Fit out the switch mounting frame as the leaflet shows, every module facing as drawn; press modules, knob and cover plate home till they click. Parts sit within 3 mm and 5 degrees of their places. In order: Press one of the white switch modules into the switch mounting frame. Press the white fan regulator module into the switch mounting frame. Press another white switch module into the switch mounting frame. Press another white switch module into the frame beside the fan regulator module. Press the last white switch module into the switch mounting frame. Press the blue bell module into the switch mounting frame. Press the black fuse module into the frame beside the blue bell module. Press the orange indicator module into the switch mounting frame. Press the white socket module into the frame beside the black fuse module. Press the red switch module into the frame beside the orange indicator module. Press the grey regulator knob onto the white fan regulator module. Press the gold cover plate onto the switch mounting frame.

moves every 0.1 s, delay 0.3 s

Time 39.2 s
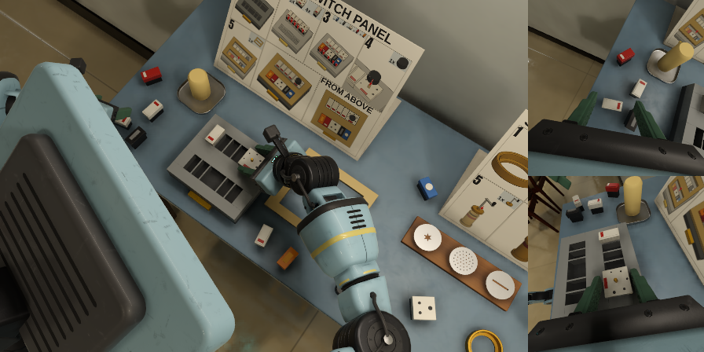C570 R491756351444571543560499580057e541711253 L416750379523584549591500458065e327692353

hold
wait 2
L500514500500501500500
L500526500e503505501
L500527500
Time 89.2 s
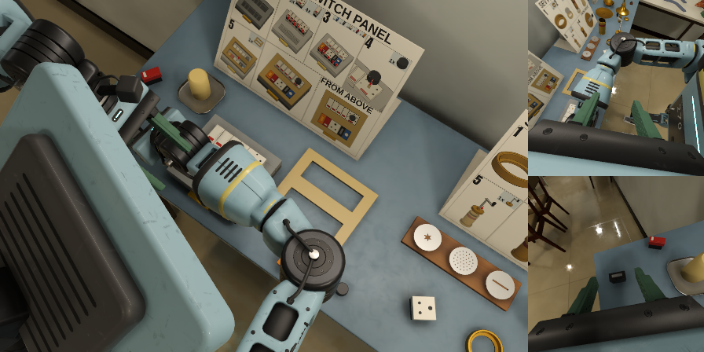C570 R431742365442566549565500576065e517696281 L467670312559573465449501414057e367650360

R499506501
hold
hold
hold
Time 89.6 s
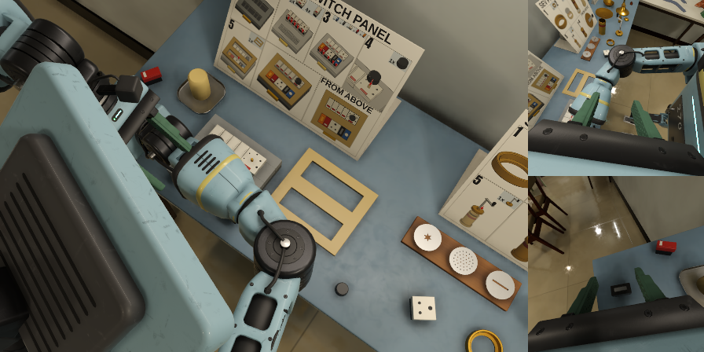C570 R425748369443566549565500576065e507699286 L467670312559573465449501414057e367650360

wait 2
R500515500500501500500
R500529500
R500529500
R500522500
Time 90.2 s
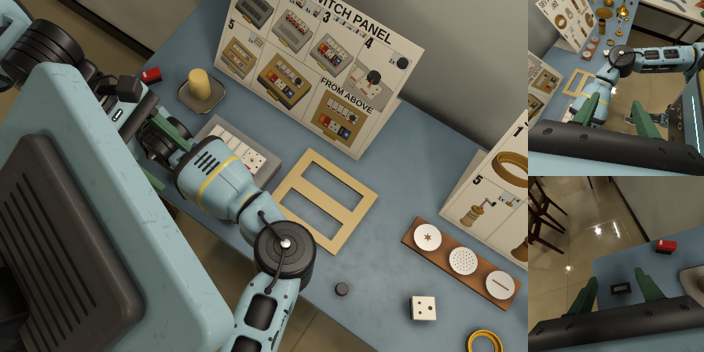C570 R425749369443566550566500575065e507700286 L467670312559573465449501414057e366650360

R500516500
R500510500
R500505500
hold
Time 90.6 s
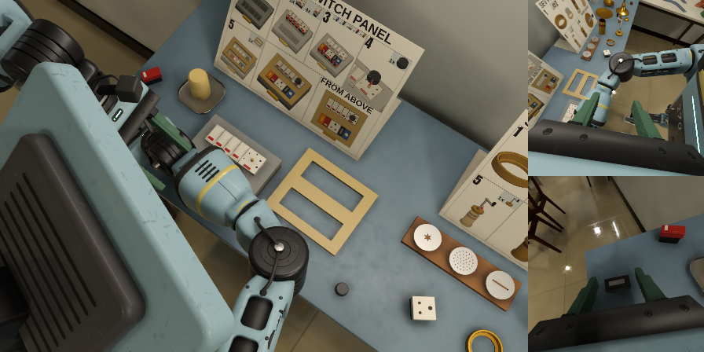C570 R425761369443566550566500575065e505707285 L467670312559573465449501414057e366650360

hold
R500500500500501500460
R500500500500501500460
R500500500500500500460
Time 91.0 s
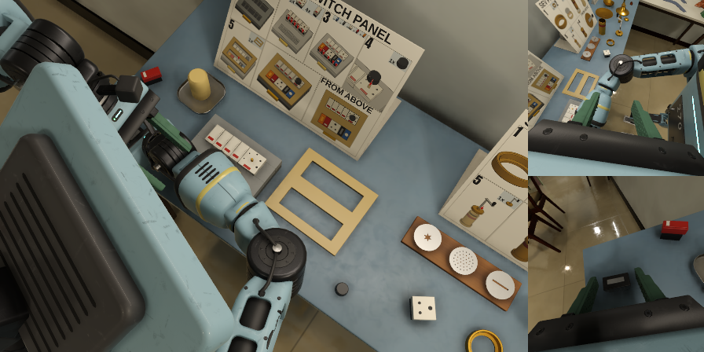C570 R425763369443566550566500575065e504708284 L467670312559573465449501414057e366650360

R501500500500500500460
R500499500500500500490
R500493500500500500490
R500485500500500500490
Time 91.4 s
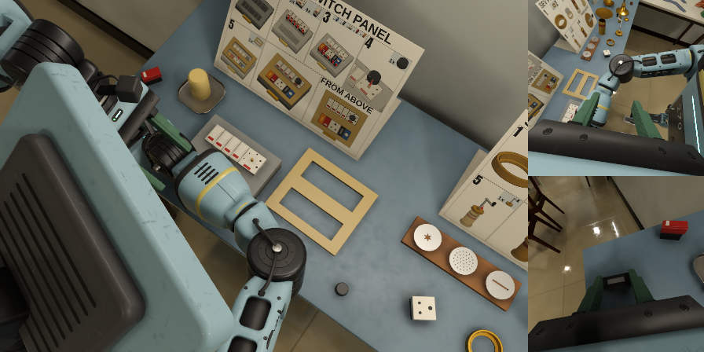C570 R425763369444566550567500574044e504708284 L467670312559573465449501414057e366650360

R500476500
R500471500
R500480500
hold
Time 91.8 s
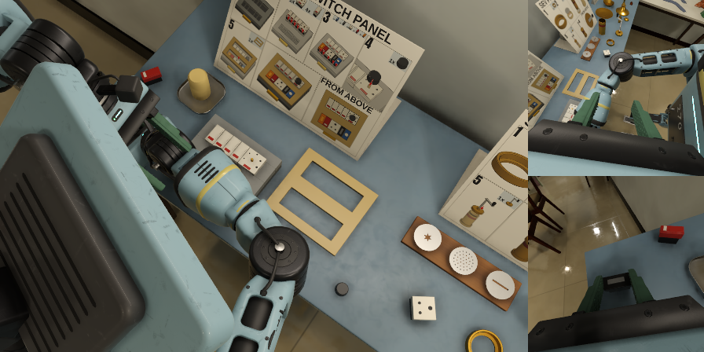C570 R425756369444566550567500574044e506705285 L467670312559573465449501414057e366650360

hold
hold
R500500500
R501498499
R506488497500499500500e509491498
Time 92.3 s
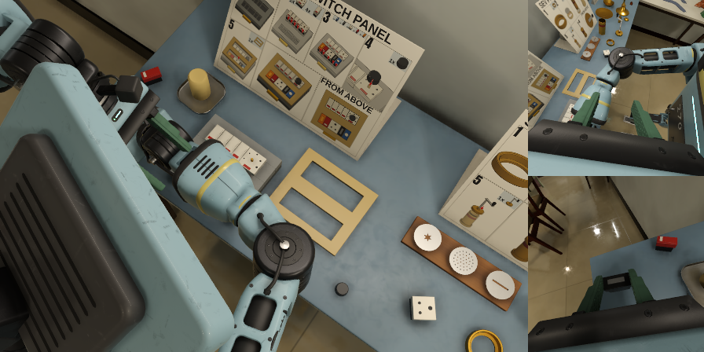C570 R425751369444566550567500575044e507702285 L467670312559573465449500414057e366650360

R513479493e517485496
R525479485500498501500e530485488
R536484478e539490481
R542488475500498500500
R542491474
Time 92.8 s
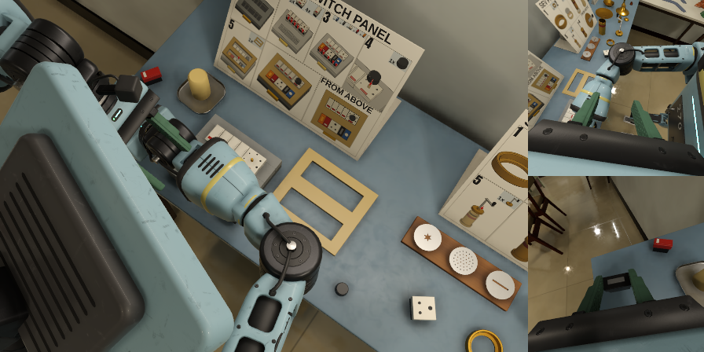C570 R428746367444566550566500575044e511698284 L467670312559573465449501414057e366650360

R542493474499498500500
R543495473499498501500
R543496474500498501500
R543497474500498500500e530499463
